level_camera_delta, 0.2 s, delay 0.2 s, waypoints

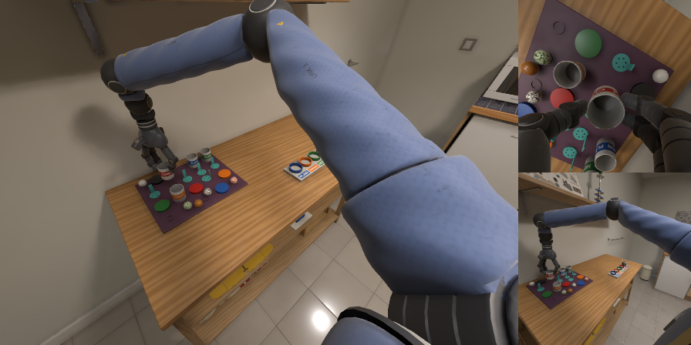R -384 502 633, 1 100 0, -92 1 40, 45, tips 0 -34 177, 15 33 178, -15 33 178. Base. Head -24 40. Camera 627, 0 64 76, 100 0 0

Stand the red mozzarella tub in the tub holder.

R500499500500500500485t500505499i500497499m500497499 B500501500
